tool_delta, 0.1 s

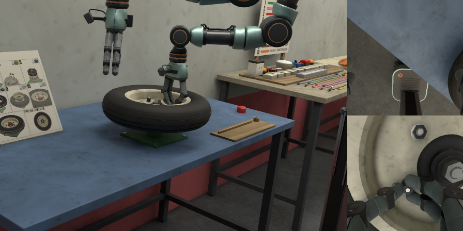R 36 391 1553, 0 100 0, -74 0 68, 1, tips 0 -10 144, 12 8 145, -12 8 146. L -139 213 1211, 0 100 0, -1 0 100, 126, tips 0 75 145, 12 -74 147, -12 -74 147. Base. Camera 528, 2 27 96, 100 -9 0

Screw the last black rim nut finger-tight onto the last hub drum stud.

R502501500500500558499t500506497i500496498m500495498 L500501500 B500500500
